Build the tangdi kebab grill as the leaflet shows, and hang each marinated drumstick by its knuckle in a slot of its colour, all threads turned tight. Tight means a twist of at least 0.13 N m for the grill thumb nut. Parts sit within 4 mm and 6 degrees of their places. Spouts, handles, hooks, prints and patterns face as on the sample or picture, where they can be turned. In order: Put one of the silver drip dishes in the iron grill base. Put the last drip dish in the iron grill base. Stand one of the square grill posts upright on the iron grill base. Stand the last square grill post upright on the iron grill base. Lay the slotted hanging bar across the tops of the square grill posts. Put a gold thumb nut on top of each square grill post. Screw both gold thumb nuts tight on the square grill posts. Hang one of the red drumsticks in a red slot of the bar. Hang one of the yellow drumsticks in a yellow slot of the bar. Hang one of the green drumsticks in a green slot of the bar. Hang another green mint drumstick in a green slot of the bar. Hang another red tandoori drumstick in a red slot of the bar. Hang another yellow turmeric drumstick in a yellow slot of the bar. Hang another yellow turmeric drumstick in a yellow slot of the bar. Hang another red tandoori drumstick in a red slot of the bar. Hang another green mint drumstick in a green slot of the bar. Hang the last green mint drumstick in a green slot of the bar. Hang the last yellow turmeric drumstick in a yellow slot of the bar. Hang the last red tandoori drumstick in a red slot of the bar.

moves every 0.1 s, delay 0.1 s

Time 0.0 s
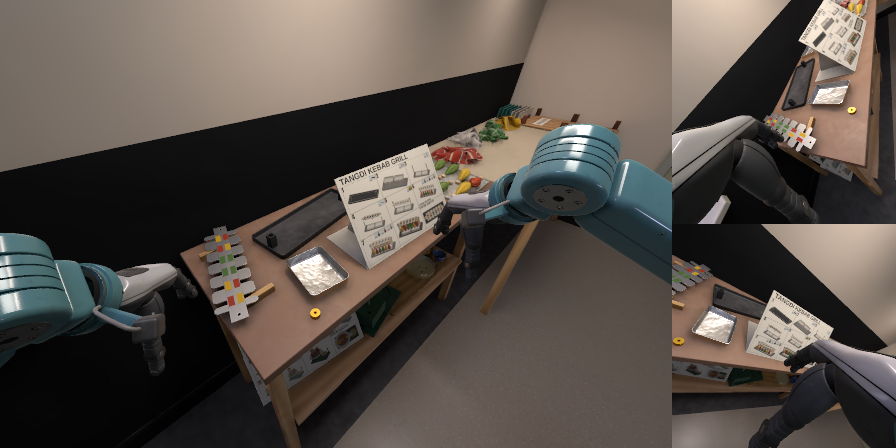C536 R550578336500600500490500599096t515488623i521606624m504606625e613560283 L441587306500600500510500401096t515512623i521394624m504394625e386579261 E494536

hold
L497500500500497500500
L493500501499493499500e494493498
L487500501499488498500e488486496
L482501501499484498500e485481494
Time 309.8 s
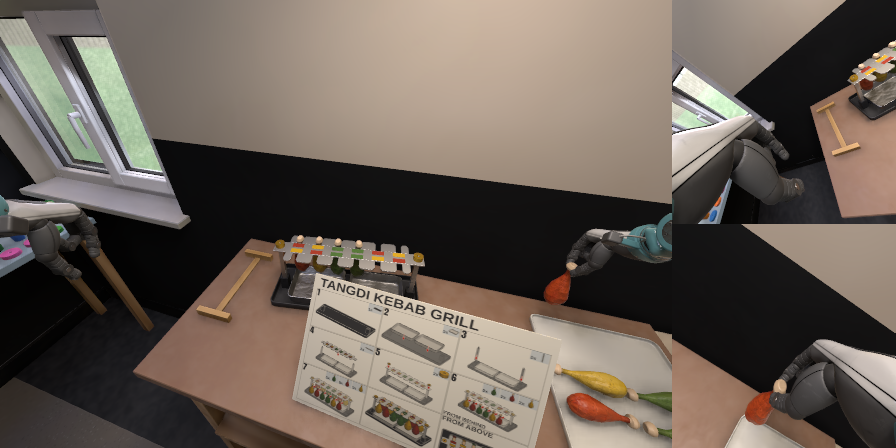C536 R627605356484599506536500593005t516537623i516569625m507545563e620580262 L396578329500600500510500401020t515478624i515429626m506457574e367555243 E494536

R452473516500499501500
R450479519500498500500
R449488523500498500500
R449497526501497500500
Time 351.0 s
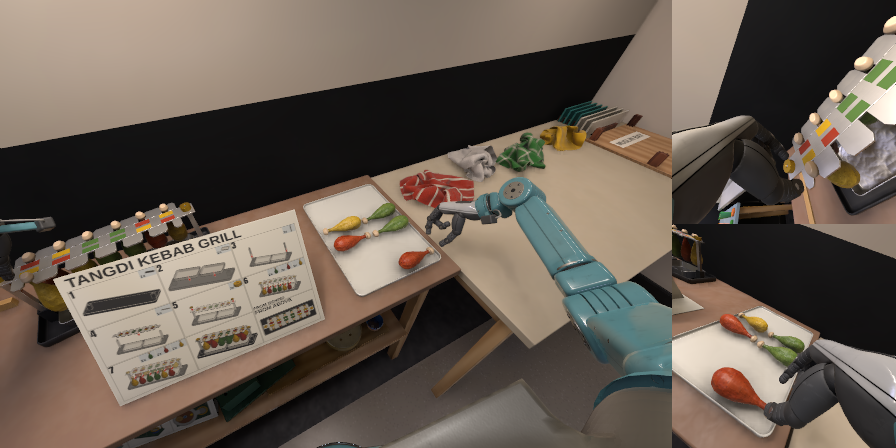C546 R568637372471594482449500586020t515522624i515571625m507544574e596590290 L343604324474594480571504430020t515478624i515429626m506457574e377535247 E480546

hold
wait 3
R500510500
R500520501
R500526501
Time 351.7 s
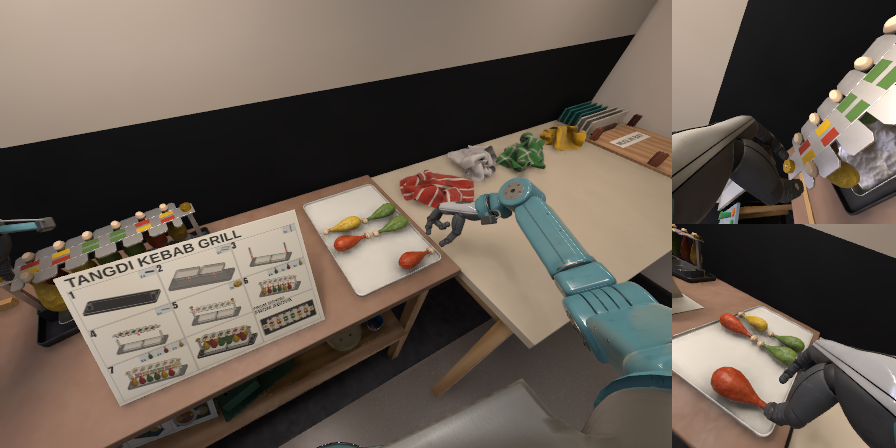C546 R568640372471594482449500586020t515522624i515571625m507544574e594591290 L343604324474594480571504430020t515478624i515429626m506457574e377535247 E480546

R500527501
R500526500501500500500
R500522500
R500513500
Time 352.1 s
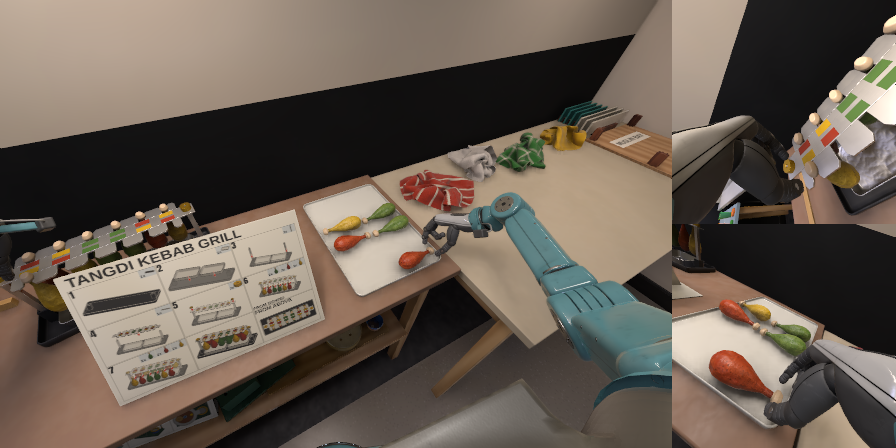C546 R568651372470594483449500586020t515522624i515571625m507544574e590593292 L343604324474594480571504430020t515478624i515429626m506457574e377535247 E480546

hold
hold
Rt500502500i500498500
Rt500504500i500496500
Rt500504500
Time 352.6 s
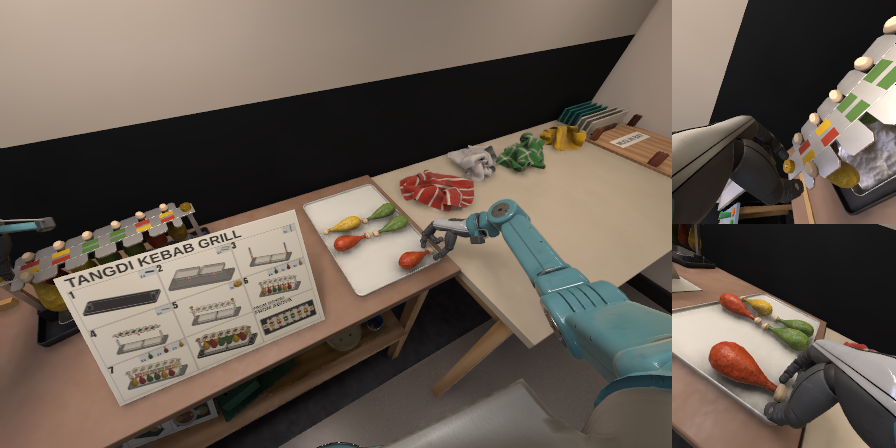C546 R568652372471594483449500586019t516523624i515571625m507544574e590593292 L343604324474594480571504430020t515478624i515429626m506457574e377535247 E480546

Rt500504500i500496500
Rt500504500i500496500
Ri500496500
Rt500504500i500496500
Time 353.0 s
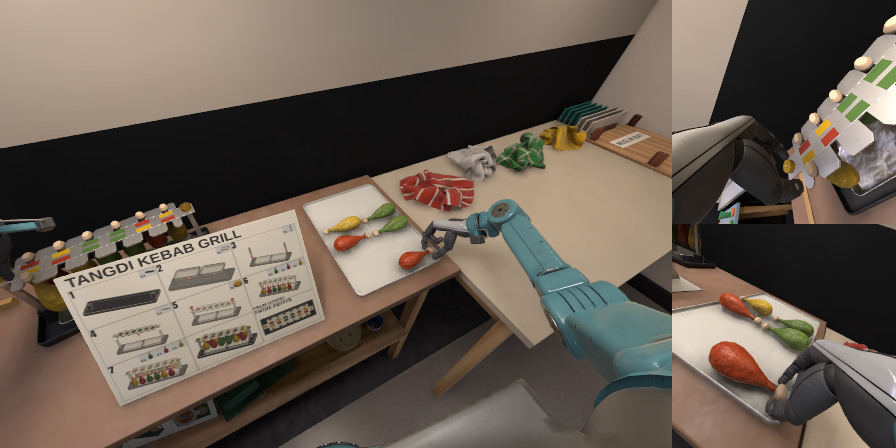C546 R568652372471594483449500586012t516528624i516566625m507544574e590593292 L343604324474594480571504430020t515478624i515429626m506457574e377535247 E480546

Rt499504500i500496500
Rt499501500i500498500
Rt499502499i500497499m500500499
Rt500506498i501493498m500500497
Rt501507498
R500499500t501508498i501493498m500500497 L501498499500501500500
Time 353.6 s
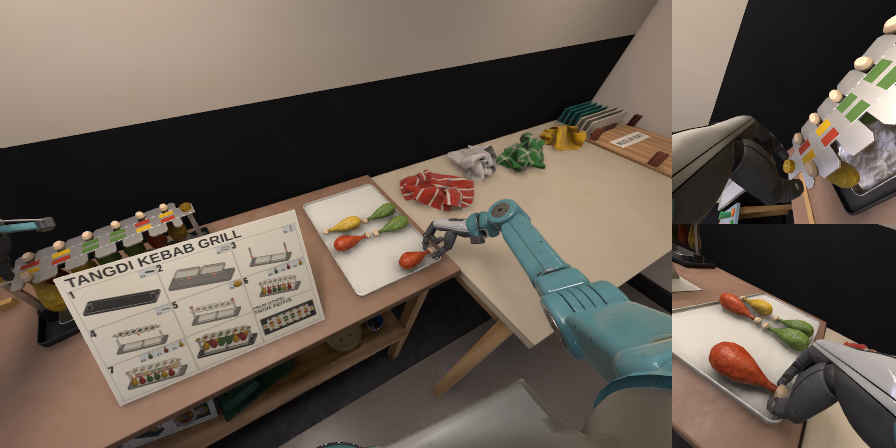C546 R568652372471594483449500586008t515530624i516563625m507544573e590593292 L343604324474594479571504430020t515478624i515429626m506457574e377535247 E480546

R499491500502500496500m500500497 L508491494501504498500
R497481499505500492500m500500497 L517482487502507495500
R494469496508500487500m500500497 L525473480504511492500
R492463494509500484500m500500497e513500487 L531467476504514490500e485484454
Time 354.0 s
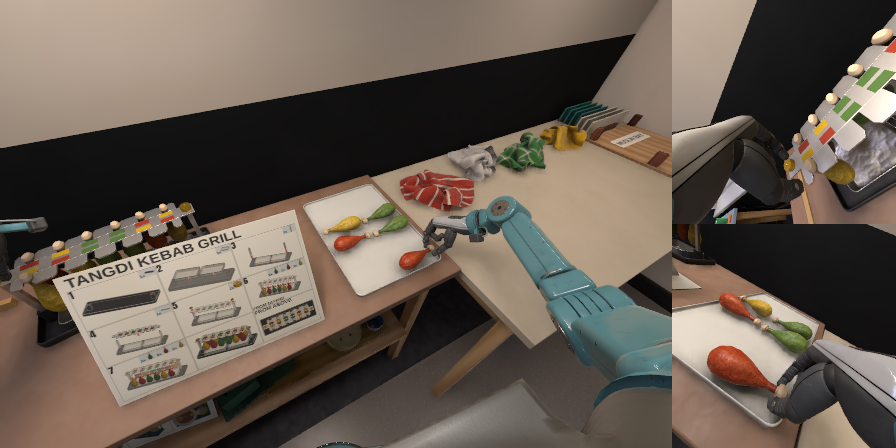C546 R567647372478597487449500586008t515530624i516562625m507544569e595593286 L348600320477596483566503425020t515478624i515429626m506457574e372531237 E480546

R489460493510500483500t501506499m500500497e516497485 L534464474505515489500e487487452
R487460493511501484500t501507498m500500497 L536464474505515489500
R485461492510500484500m500500497 L535465474504515489500
R484460492510500483500m500500497 L533465476504515489500
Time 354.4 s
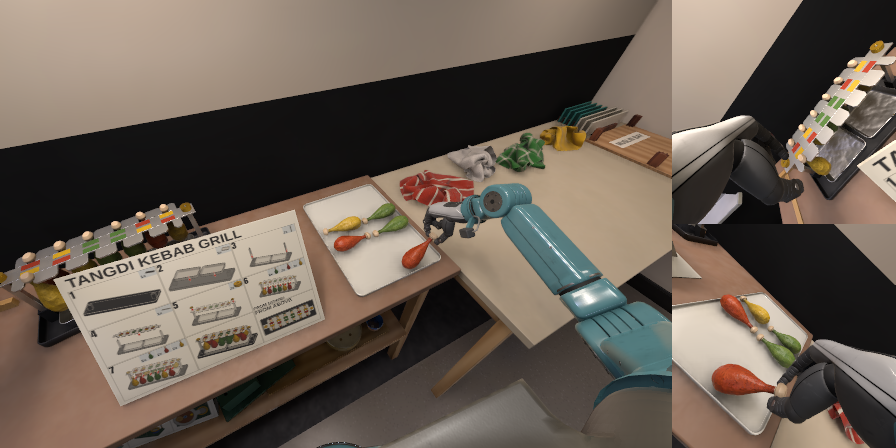C546 R564631370502600502450499586007t516531624i516562625m507544566e600592282 L363585310488599494549501413020t515478624i515429626m506457574e368528218 E480546

R484458494510500483500m500501498 L527471480504513491500
R484455496509500485500 L520479485503509493500
R486450503506500490500 L511489492501505496500
R487447511503500494500
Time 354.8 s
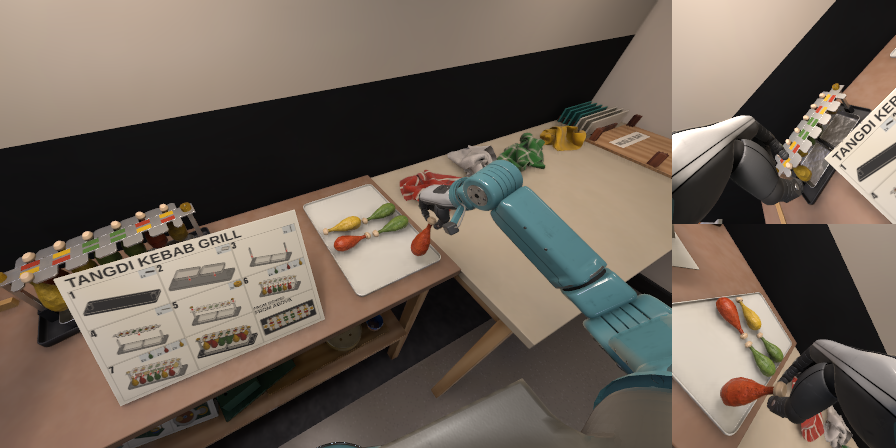C546 R558613368525596516450499586007t516531624i516562625m507545563e600589287 L373574303499600501534501406020t515478624i515429626m506457574e367530208 E480546

R489445516
R490445518
R491446518
R491449517
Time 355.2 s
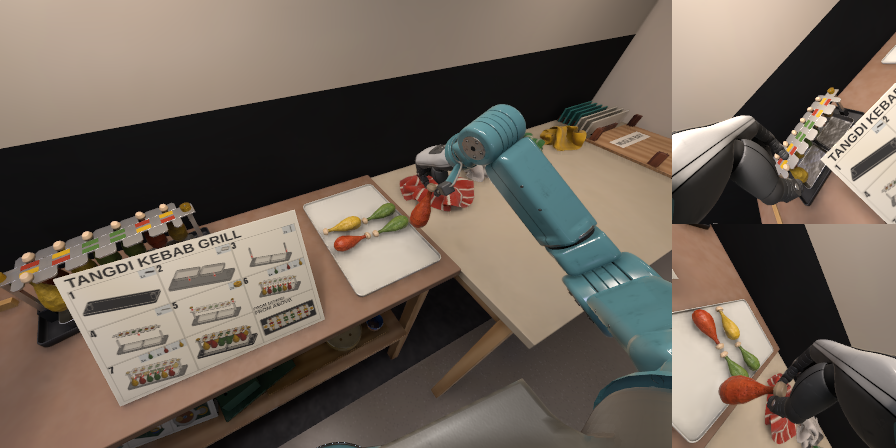C546 R554590374528594517450499586007t516531624i516562625m507545563e593580302 L374574303500600500534500406020t515478624i515429626m506457574e367530208 E480546

R492458514 L500500500
R494469510
R497483505
hold
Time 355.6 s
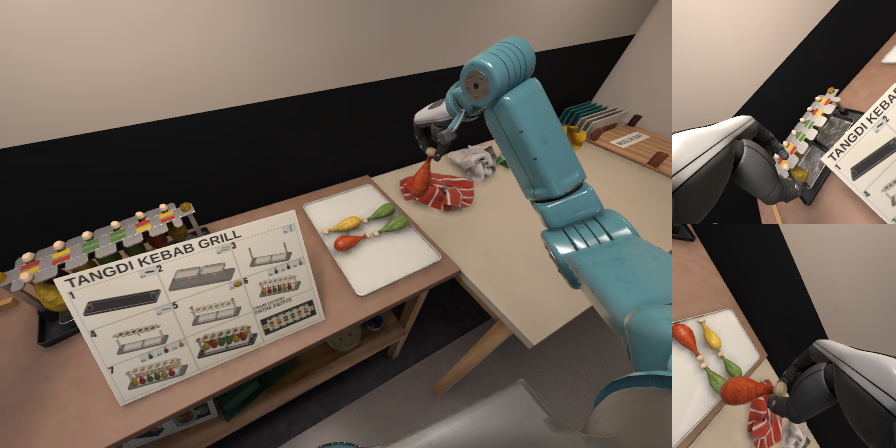C546 R551574380528595517450500586007t516531624i516562625m507545563e588573310 L374574303500600500534500406020t515478624i515429626m506457574e367530208 E480546

hold
hold
hold
hold
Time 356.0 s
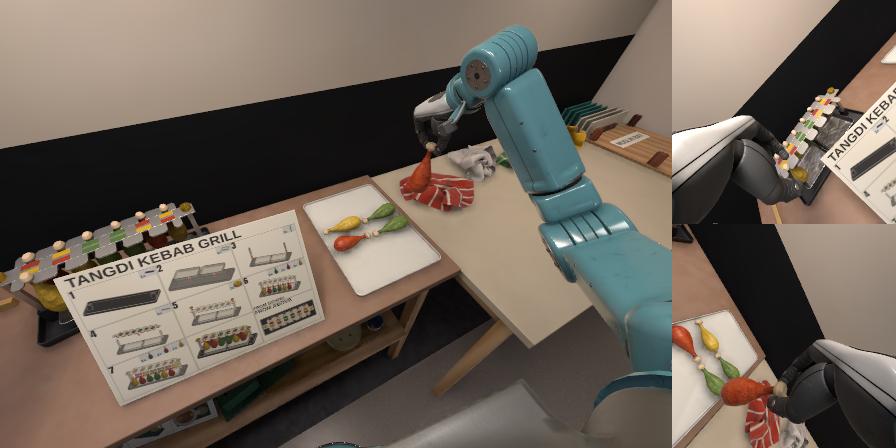C546 R551574380528595517450500586007t516531624i516562625m507545563e588573310 L374574303500600500534500406020t515478624i515429626m506457574e367530208 E480546

hold
B500502502
B501510509
B503521519
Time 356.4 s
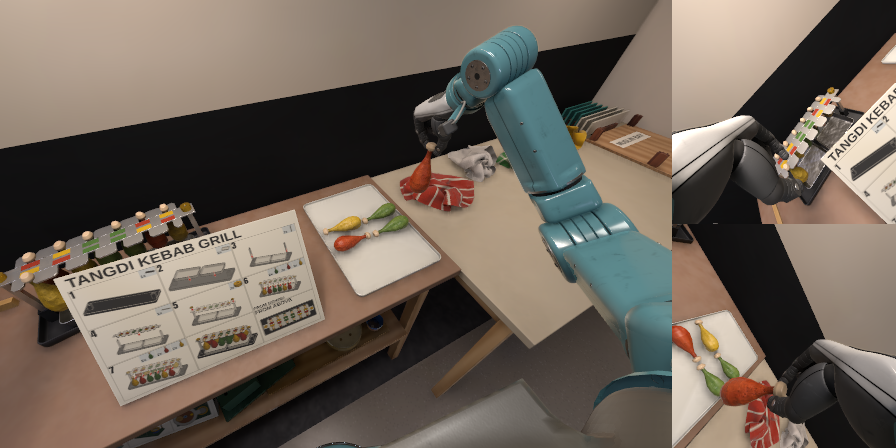C546 R551574380528595517450499586007t516531624i516562625m507545563e586573310 L374574303500600500534500406020t515478624i515429626m506457574e366530207 E480546

B504532530
B505542538
B505551546
B505558552
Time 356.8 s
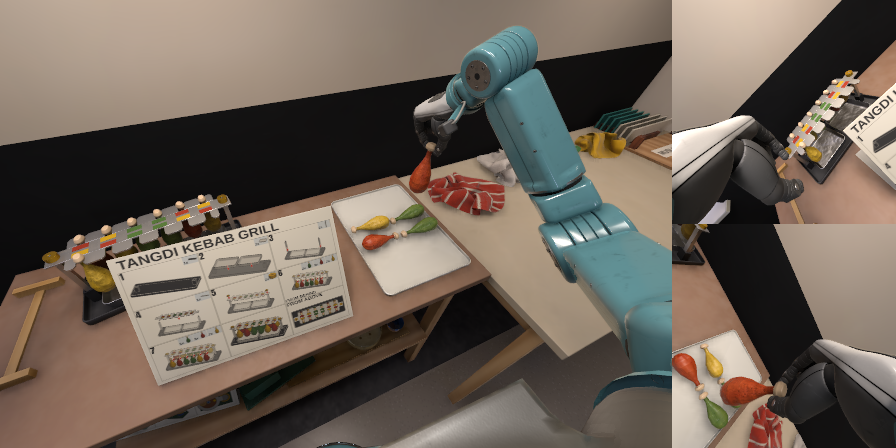C546 R551574380528595517450499586007t516531624i516562625m507545563e587573310 L374574303500600500534500406020t515478624i515429626m506457574e367530208 E480546

B505562556
B506564558
B506565560
B505564559
